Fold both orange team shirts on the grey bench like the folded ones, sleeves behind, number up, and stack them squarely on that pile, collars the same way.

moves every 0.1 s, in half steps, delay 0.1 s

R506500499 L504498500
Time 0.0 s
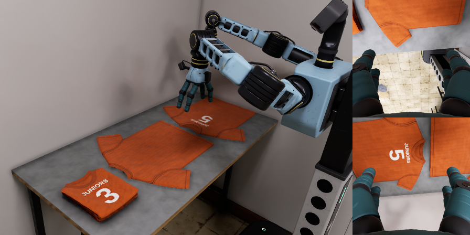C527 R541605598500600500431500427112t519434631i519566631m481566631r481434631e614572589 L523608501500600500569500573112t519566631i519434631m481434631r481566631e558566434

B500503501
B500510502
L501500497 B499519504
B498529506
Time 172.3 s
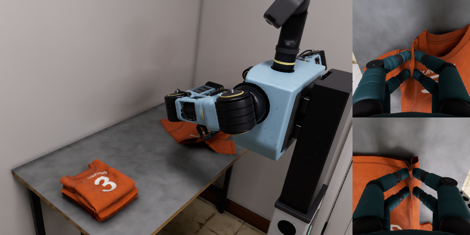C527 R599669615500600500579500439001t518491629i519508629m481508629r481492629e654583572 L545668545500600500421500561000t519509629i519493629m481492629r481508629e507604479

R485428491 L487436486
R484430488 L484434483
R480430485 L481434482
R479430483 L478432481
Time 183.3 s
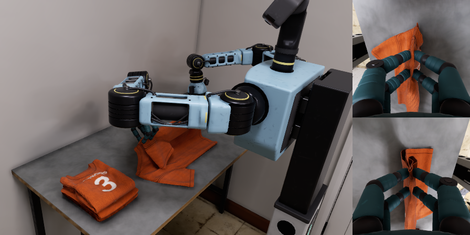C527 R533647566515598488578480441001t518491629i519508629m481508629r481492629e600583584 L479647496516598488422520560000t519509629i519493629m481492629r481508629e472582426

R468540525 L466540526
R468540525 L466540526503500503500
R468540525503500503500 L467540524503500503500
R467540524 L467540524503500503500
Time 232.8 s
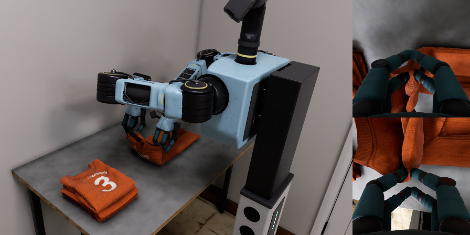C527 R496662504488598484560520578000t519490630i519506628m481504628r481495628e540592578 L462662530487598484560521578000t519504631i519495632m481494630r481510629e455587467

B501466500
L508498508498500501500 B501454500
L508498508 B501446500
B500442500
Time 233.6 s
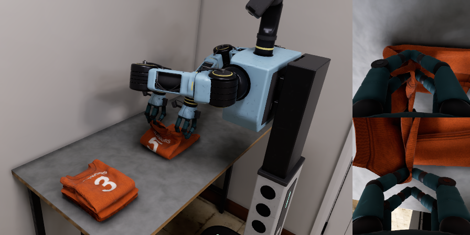C527 R519662535488598484560520578000t519490630i519506628m481504628r481495628e563592608 L485662561487598484560521578000t519504631i519495632m481494630r481510629e478587497

B500476500
hold
hold
hold
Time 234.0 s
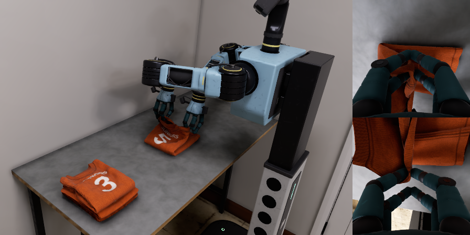C527 R526662545488598483560521578000t519490630i519506628m481504628r481495628e569592617 L492662570487598483560521577000t519504631i519495632m481494630r481510629e484587506

hold
hold
hold
hold
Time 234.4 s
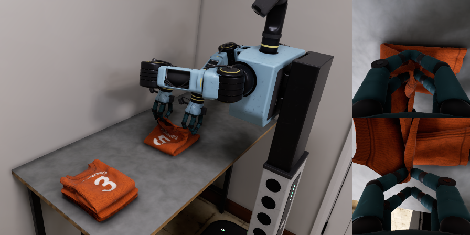C527 R525662543488598484560520578000t519490630i519506628m481504628r481495628e569592617 L491662569487598484560521578000t519504631i519495632m481494630r481510629e484587506

hold
hold
R503500501 L503500501
R507502506499500503500 L507500506498500501500
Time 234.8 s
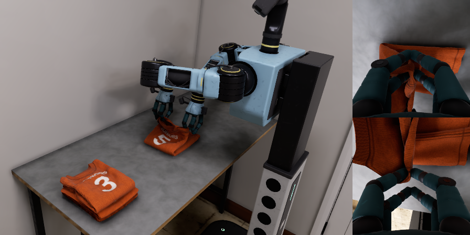C527 R525662543488598484560520578000t519490630i519506628m481504628r481495628e569592617 L491662569487598484560521578000t519504631i519495632m481494630r481510629e484587506

R512504512495500504500 L512502512497500503500
R514506518494500505500 L514506518494500505500
R518508520494500505500 L516508521492500506500
R519510522492500506500 L518510525492500506500
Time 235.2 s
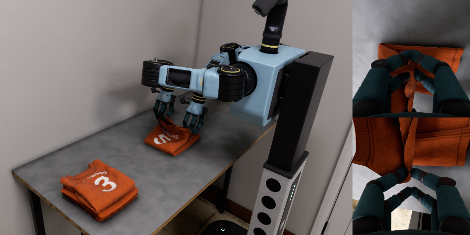C527 R526662545487598482559522577000t519490630i519506628m481504628r481495628e572593619 L492662571486597482559523577000t519504631i519495632m481494630r481510629e486587508

R518512525492500508500 L519512527492500506500
R518512525491500509500 L520514526492500508500
R520514524492500508500 L520514524492500508500
R520516524492500508500 L520514524492500508500
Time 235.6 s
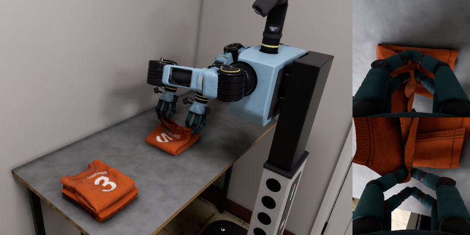C527 R529664549483596478558528576000t519490630i519506628m481504628r481495628e578594624 L495664575483596477558528576000t519504631i519495632m481494630r481510629e490589515

R519516522490500507500 L517516523492500508500
R517518523490500507500 L517516523491500509500
R516518521490500507500 L517518523491500509500m500537470
R516520521491500509500 L517520523490500507500
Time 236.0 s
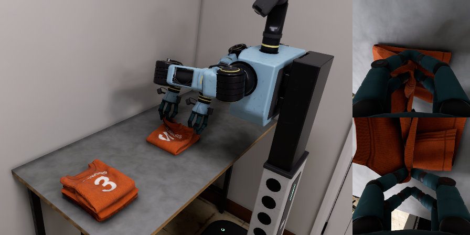C527 R531667553479594473557534575000t519490630i519505628m481504628r481495628e585596628 L497667579479594473557534575000t519504631i519495632m481494630r481510629e496591522

R516522521491500509500 L516522521492500506500
R515524519492500508500 L513522520492500508500
R514522518492500506500 L513522518492500508500
R514520516494500505500 L511520515494502507500
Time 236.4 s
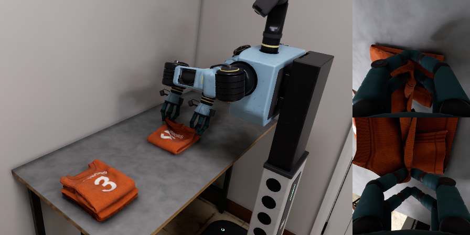C527 R534670556475591468556540573000t519490630i519505628m481504628r481495628e592597631 L500670582476591467556540573000t519504631i519495632m481494630r481510629e504594528

R510516513494500505500 L509516511495502504500
R508514508495500504500i500466474 L508510508495500504500
L505506502
hold
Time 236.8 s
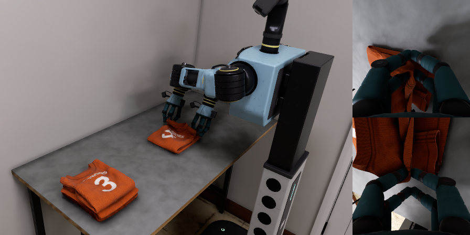C527 R535673559473590465554545571000t519490630i519505628m481504628r481495628e598599632 L501673585473589464555545571000t519504631i519495632m481494630r481510629e511597533

hold
hold
hold
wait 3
R498498496 L498498496
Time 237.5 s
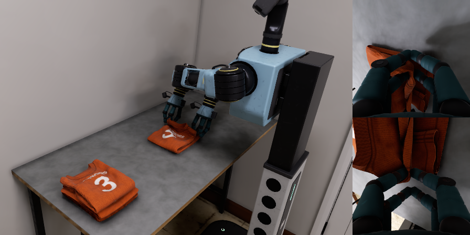C527 R536674559472589464554545571000t519490630i519505628m481504628r481495628e598599632 L501674585472589464554546571000t519504631i519495632m481494630r481510629e513598533

hold
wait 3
R502498499t500524486i500468477m500470477r500530478 L501498497i500541465m500536471r500465475
R504498500t500522488i500471480m500473481r500527481 L504498498t500480487i500533476m500529480r500472483
R505498502t500517491i500478487m500480487r500521487 L504498500t500495496i500512492m500511495r500488496
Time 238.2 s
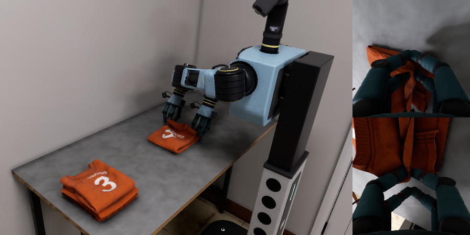C527 R535674559472589464554545571000t519490630i519505628m481504628r481495628e598599632 L501674585472589464554546571000t519504631i519495632m481494630r481510629e513598533

R505498502t500505498i500495498m500496498r500504498 L504496500t500507500i500494499m500495501r500502502
R503498503t500497501i500507502m500508502r500492502 L504496500t500510500i500491499m500491501r500505502
R503498503t500493502i500512503m500511503r500489503 L504496500t500508501r500505502
R503496503t500492501i500513503m500510502 L504496500t500507501i500492501m500491501r500507502
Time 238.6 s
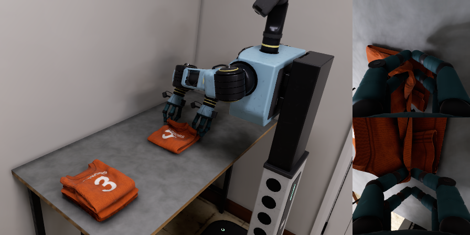C527 R536673559472589464554545571001t519489630i519506629m481506629r481493629e599599633 L502673586472589464554546571001t519509630i519492631m481490630r481511630e514598534

Rt500493501i500511502m500509502r500491502 L505496502t500506500i500493500r500506500
R504496500i500505501 Lm500496500
R504498500t500497500i500504500m500506500r500494500 L504496500502502499500t500505500i500494500m500496500r500505500
R505498502 L503496501
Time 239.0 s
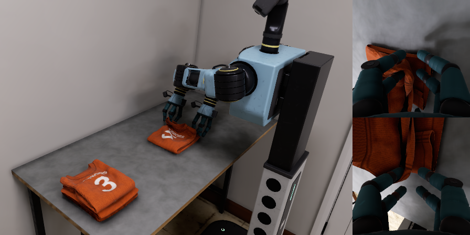C527 R537673560472589464554545571022t519481631i519519631m481517631r481483631e600598633 L502673586472589464554546571018t519518631i519483631m481482631r481518631e515598534

R503498503t500496500i500504500m500505500r500495500 L503496501t500504500i500495500m500495500r500505500
R503496503r500497500 L503496501t500503500
R503496503 L504496500t500503500i500497500
R503494503r500499500 L507494501502500499500
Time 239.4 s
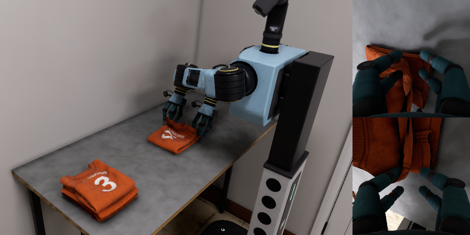C527 R537673561472589464554545571028t519478631i519522631m481522631r481478631e601598633 L503673587472589464555545570028t519522631i519478631m481478631r481522631e515597534

R504492505504500498500t500498500i500502500m500502500r500498500 L508490503504500498500t500502500i500498500m500498500r500502500
R506486508505500496500m500502500 L511486504507500497500
R508480512508500494500t500497500i500503500m500504500r500497500 L513480505508500494500t500503500i500497500m500497500r500503500
R508474512511500491500m500503500e489470505 L513476505510500493500
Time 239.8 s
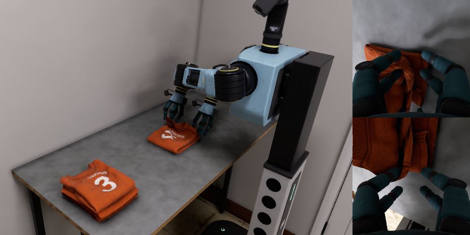C527 R538672562473590465555544571032t519476631i519524631m481524631r481476631e602597634 L504672588473590466555544571032t519524631i519476631m481476631r481524631e514597534

R507470510513500490500t500496500i500504500m500504500r500496500 L513470505513500490500t500504500i500496500m500496500r500504500
R504466505517500488500 L507466501517500488500
R503466501519500485500t500496500i500505500m500504500r500495500 L504464498519500485500t500504500i500495500m500496500r500504500
R501466497521500484500 L501464497521500484500m500497500r500503500
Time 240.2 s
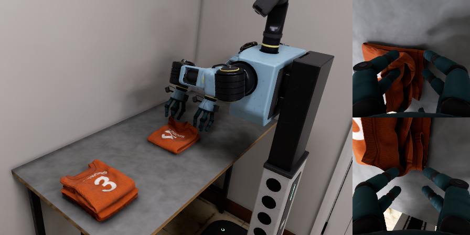C527 R539667564478593471557537574039t519472631i519527631m481528631r481473631e599593634 L506668589477593472557536574039t519528631i519473631m481472631r481528631e509593532

R500464496521500484500t500496500i500504500m500504500r500496500 L500464496520498482500t500504500i500496500m500496500r500504500
R498466496519500485500 L500464496519498485500
R498470496518500486500i500503500m500503500r500497500 L500468496518500486500i500497500m500497500r500503500
R499476498515500489500 L500474496513500490500i500498500
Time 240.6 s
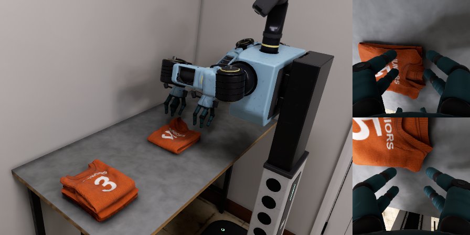C527 R539662565486597482559523577047t519468631i519531631m481531631r481469631e592588633 L506662590486597483559522577047t519532631i519469631m481469631r481531631e500590526

R500480496512500492500 L501480497509500491500
L501486497506500495500
hold
hold
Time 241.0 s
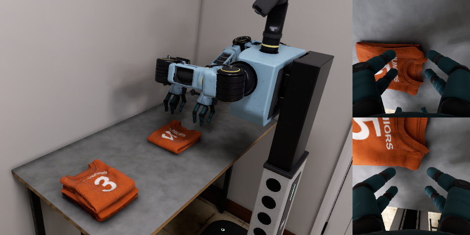C527 R539659565491599489560515578049t519467631i519533631m481533631r481467631e587586631 L506659590491599489560514578049t519533631i519467631m481467631r481533631e496588522

hold
hold
R501498497500504500500 L499500498500496500500
R502498495502510499500i500499500r500501500 L497500499499490498500i500501500
R503500492502518499500 L495500498501482497500
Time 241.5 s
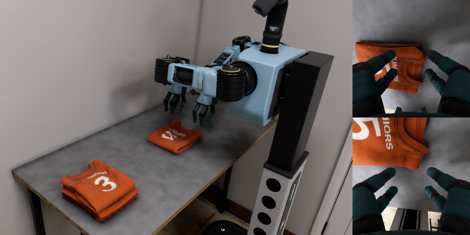C527 R539658564491599489561514578049t519467631i519533631m481533631r481467631e587586631 L506658590491599489560514579049t519533631i519467631m481467631r481533631e495588522

R503500492502526499500t500501500i500498500m500498500r500502500 L493500499501474497500t500499500m500502500r500498500
R502500490504534498500i500499500m500499500r500501500 L492500497501466497500m500501500r500499500
R503502488504538498500i500499500r500501500 L490502498501462497500i500501500
R503502488504542498500t500501500m500499500 L489502496501458497500t500496499i500507499m500506499r500494499
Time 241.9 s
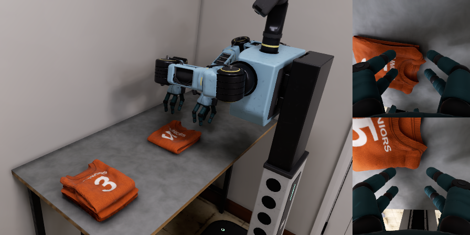C527 R539658563490599492572513568048t519468631i519532631m481532631r481468631e586586630 L505659590495599489548512587048t519532631i519468631m481468631r481532631e496589522

R501502488504542500500t500502500i500498500m500498500r500502500 L491504495502458495500t500499500i500501500m500501500r500499500
R501502488504542500500t500505499i500492499m500492499r500507499 L493504494502456495500t500496499i500506499m500507499r500494499
R500504489504542500500t500501500i500498500m500499500r500502500 L493504494502456495500t500499500i500501500m500501500r500499500
R500506489504544498500 L493504494501456497500t500500501i500499500m500499500r500501500
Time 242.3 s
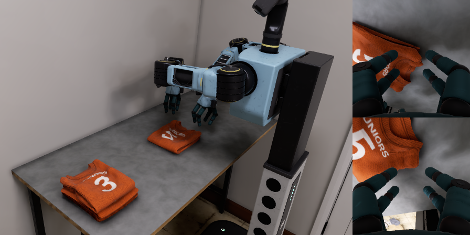C527 R540659562489599496584511553044t519470631i519530631m481530631r481470631e583588628 L504659589499599489529511595043t519530631i519471631m481471631r481529631e495590521

R499506492504544498500t500499500i500501500m500501500r500499500 L494504496501458497500t500500501i500499501m500498501r500501501
R499506492504544500500e477504484 L496504495501458497500m500499500
R499504492504542500500t500501500e481506487 L496504495500458496500
R499506492503542501500e484506488 L497506493501456497500
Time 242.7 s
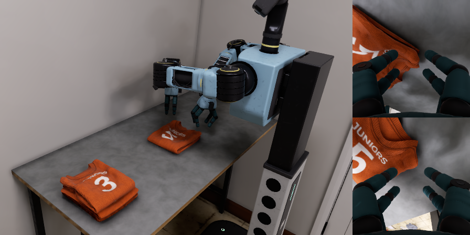C527 R539660561489599501595510528042t519470631i519529631m481529631r481471631e580590626 L502660589504599490503510599042t519529631i519471631m481471631r481529631e494591520

R497506493501542502500e489512490 L497506493499456498500
R497506493500544504500 L499506492496456500500
R495506494501544506500 L500506491495458498500
R496508495499542507500 L500508491493458499500
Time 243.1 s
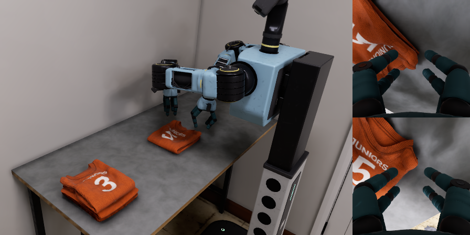C527 R538661560489599504599511505041t519471631i519529631m481529631r481471631e578591625 L502661588508599490479511597041t519529631i519471631m481471631r481529631e493592518

R494510496499542507500 L500508489494458501500
R494510496498542505500 L501510488494456501500
R492512497500542504500 L503510488494458501500
R492512497501544506500 L503512488496458500500
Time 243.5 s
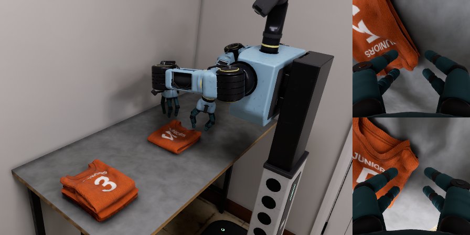C527 R537662560487599506598514485041t519471631i519529631m481529631r481471631e577594623 L502663587510599489460514590041t519529631i519471631m481471631r481529631e493593518

R493514499501544506500 L504514489496458500500
R493514499499544507500 L506516489496456500500
R493516499499542507500 L506516489493458499500
R494520501499536507500 L507520490493462499500
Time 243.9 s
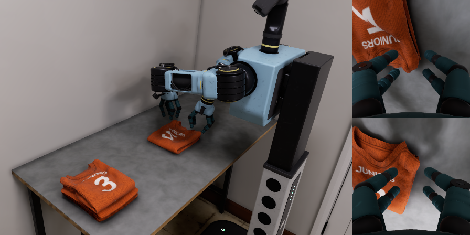C527 R536665560486598510590517459041t519471631i519529631m481529631r481471631e577597622 L502665585513598489437517576041t519529631i519471631m481471631r481529631e492595517

R494524501499530507500 L507524490493470499500
R495530502500524504500 L509528490496476500500
R493530503500518504500 L509530491496482500500
R495528502499512503500 L508526492498488501500
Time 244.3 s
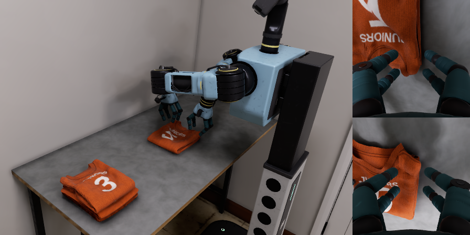C527 R535669560484598512581519444041t519471631i519529631m481529631r481471631e577601621 L503669584516598488426520564041t519529631i519471631m481471631r481529631e493597516

R495522502499508503500 L506522493498492501500
R498514501
hold
L502502499500498500500
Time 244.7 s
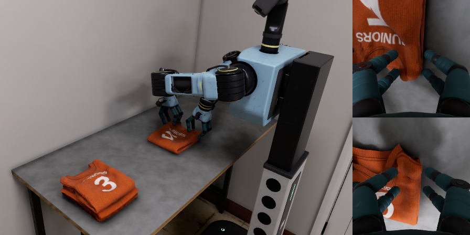C527 R534673561484598512578520441041t519471631i519529631m481529631r481471631e577603620 L504673583516598487423521560041t519529631i519471631m481471631r481529631e493599516

L502500499
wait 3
R501500497 L501500497
R501504497 L501504497
R501508497 L501508497
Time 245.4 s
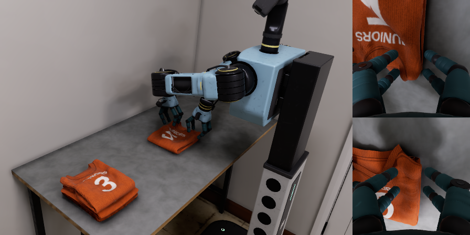C527 R534673561484598512578520441041t519471631i519529631m481529631r481471631e577603620 L504673583517598487422521559041t519529631i519471631m481471631r481529631e493599516

R501512497 L499512498
R501516497 L499514498
R501518497503502501500 L499516498
R501518497 L499516498
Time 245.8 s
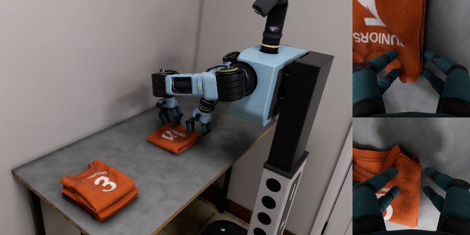C527 R533675561484598512578520441041t519471631i519529631m481529631r481471631e577604620 L504675583517598487422521559041t519529631i519471631m481471631r481529631e494600516

R501516497 L499516498
R501514497 L499512498
R499510498 L501510497
hold
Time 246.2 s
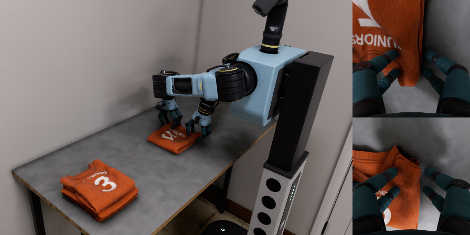C527 R533677560484598513577521440041t519471631i519529631m481529631r481471631e577605619 L504677583517598487422521559041t519529631i519471631m481471631r481529631e495601517

hold
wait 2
R502500499
R502502499 L501500497
L501502497
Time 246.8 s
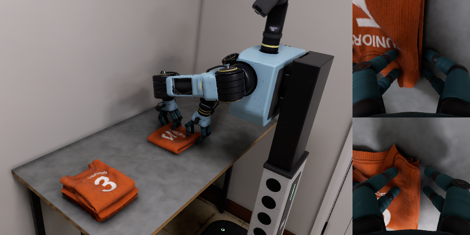C527 R533678560483598513577521440041t519471631i519529631m481529631r481471631e577606618 L504678583517598487422521559041t519529631i519471631m481471631r481529631e495601517

R502502499
R502502499 L502502499
R500504500 L502502499
L504504498
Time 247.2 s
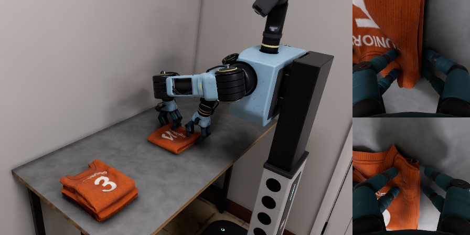C527 R533679560483598513577521440041t519471631i519529631m481529631r481471631e577606618 L504679583517598487422521559041t519529631i519471631m481471631r481529631e495602517

R499504498 L503504497
hold
R501504497 L501502497
L501502497
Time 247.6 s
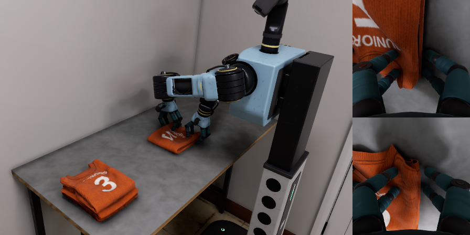C527 R533679560483598513577521440041t519471631i519529631m481529631r481471631e577606618 L504679583517598487422521559041t519529631i519471631m481471631r481529631e495602517

R502504499 L501504497
hold
hold
Lm500499501
R500500500i500501500
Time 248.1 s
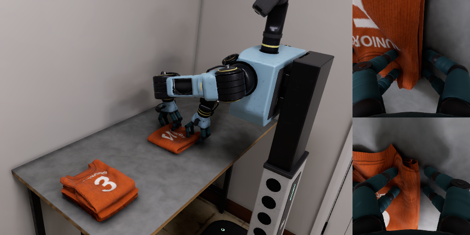C527 R533680560483598513577521440041t519471631i519528631m481529631r481471631e577607618 L504680583516598488422521559041t519529631i519471631m481471631r481529631e495602517

hold
Lt500501499
Rm500501500 Lr500501500
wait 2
R502502499 L503502497t500500501r500501500
Lm500501500
Lm500501500
R500502500t500503499i500496499m500496499r500504499 Lt500497500i500506499m500506499r500495500
R500504500502500504500t500508498i500488498m500488498r500512498 L503504497498500496500t500491498i500515496m500515496r500486497
R498504501504500505500t500515495i500477493m500477493r500523493 L505504496496500495500t500484496i500524492m500524492r500476493
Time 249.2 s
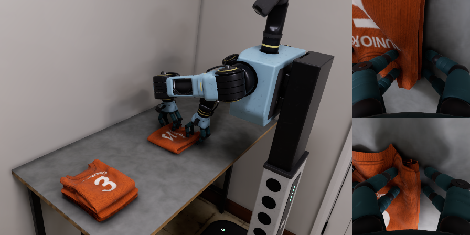C527 R533680560483598513577521440041t519471631i519529631m481529631r481471631e577607618 L504680583516598488422520559042t519530631i519471631m481471632r481529631e495602517

R498502501505500506500t500522493i500468487m500468487r500533487 L505502496495500494500t500479493i500530488m500530488r500470488
R498500501505500506500t500520493i500472487m500472487r500530486 L505500496495500494500t500488497i500517494m500517494r500483494
R500500500504500505500t500511497i500486495m500486495r500518493 Lt500497501i500503501m500505500r500497500
R500502500504498505500t500505500i500496500m500495500r500511497 L503502497496500495500t500501502i500500502m500503501r500499501
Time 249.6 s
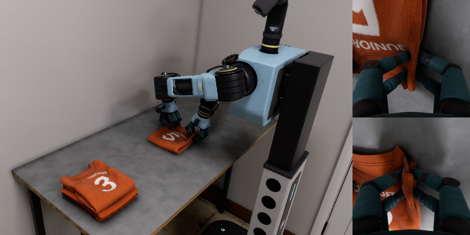C527 R532680561481597515576525440002t519488626i519506624m481507625r481489627e577607618 L505680582519597485423524559004t519513627i519492625m481489627r481509626e496603518

R500504500504498505500t500502501i500500502m500499501r500506499 L503502497495500494500t500503502i500496503m500498502r500503502
R498506501505500506500t500502501m500499501r500505499 L505502496495500494500t500505503i500490504m500492503r500508504
R498506501505500506500t500501501i500501502m500501501r500503500 L505502496495500494500t500506503i500488504m500491503r500509504
R498504501505500506500i500499501m500499501r500504500 L505502496496500495500t500501501i500498502m500499501r500502502
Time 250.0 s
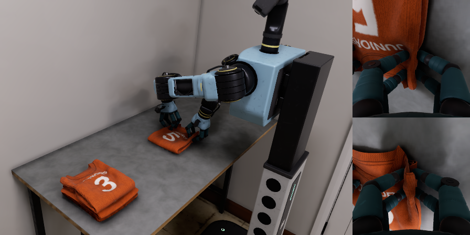C527 R532681561478596517576528441003t519488628i519508627m481508627r481489628e576607617 L505680582523596483424528558011t519516630i519488629m481487629r481513629e498603519

R499502503505500506500i500500501m500499501 L505502496496500495500t500496499i500509498m500509498r500492498
R497502503505500506500t500505498i500494498m500493498r500509497 L505504496495500494500t500488495i500521492m500520492r500481492
R497504503505500506500t500507498i500492497m500491497r500511496 L503502497497500493500t500482492i500529485m500529486r500472486
R496502502505500506500t500512495i500484492m500484492r500518491 L503500497497500493500t500479489i500531480m500531480r500470480
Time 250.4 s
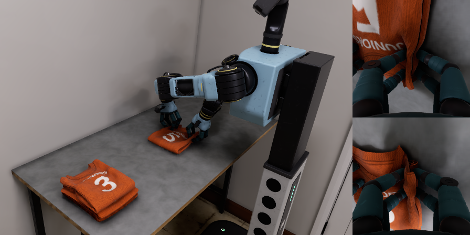C527 R532681562474595520575532442003t519489629i519508628m481509628r481490629e576607617 L505680582525595481425532558007t519513630i519490629m481488629r481511629e499604520

R498502501504500505500t500515493i500479488m500479488r500524487 L502502495496500495500i500529481m500530481r500471482
R498502501504500505500t500522488i500470480m500470480r500533478 L505504496496500495500t500478488i500533476m500534476r500467477
R498502501504500505500t500523487i500470478m500468478r500534476 L505502496495500494500t500477487i500534474m500535474r500466475
R498502501505500506500t500524486i500468477m500467477r500535475 L505502496495502494500i500535474m500536474r500465475
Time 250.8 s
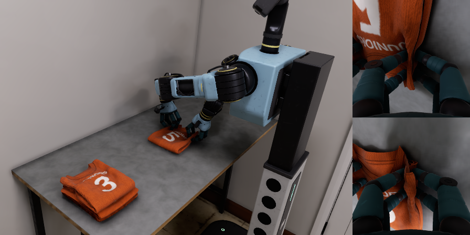C527 R531681562471593522574536443001t518490629i519507628m481508628r481490629e576608617 L506680581528593478426536557003t519511628i519491629m481490629r481510629e500604521

R496502502505500506500i500468476m500467476r500535474 L504502494495500494500
R496502502505500506500
R498502501 L503500497498500496500
hold
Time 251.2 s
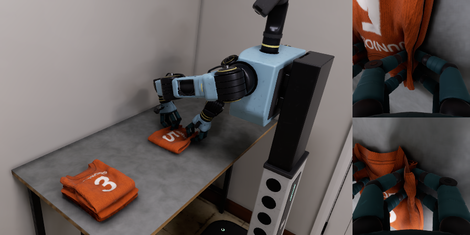C527 R531681562468592524573540444001t518490629i519507628m481508628r481490629e576608616 L506681581532592476427540556003t519511628i519492629m481490629r481509629e503605523

hold
L503502497
hold
hold
L501502497
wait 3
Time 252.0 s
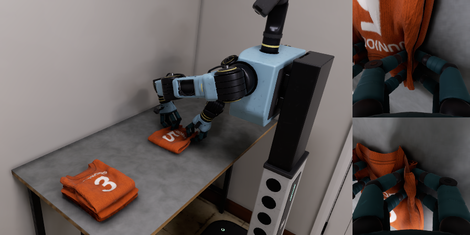C527 R530681562467591525572541444001t518490629i519507628m481508628r481490629e575608616 L506681581533591476428541556003t519511628i519491629m481490629r481509629e503605523

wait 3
R500498500501500497500 L501498497
R500494500 L501494497
R500488500500500496500 L500488496503500501500
R499482498500500496500 L500482496505500502500
R498476496500500496500 L499476494
